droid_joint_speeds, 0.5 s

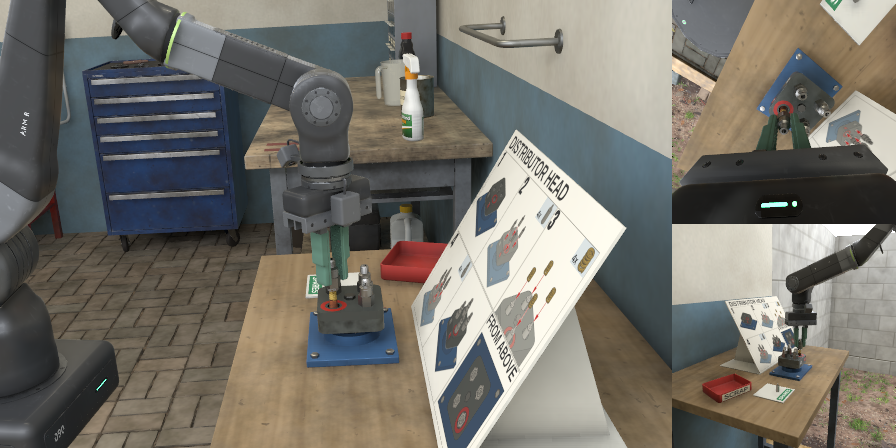R joints -9 31 83 0 66 -130, 551 16 110, 0 0 -100, 64 76 0, 18. Torso joints 399. Base. Camera 713 -873 475, -16 94 -31, 99 15 -5

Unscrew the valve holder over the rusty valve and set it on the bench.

[0.13, 0.07, -0.16, 0.01, 0.08, 1.40, 1.00, 0.000, 0.000, 0.000, 0.000]
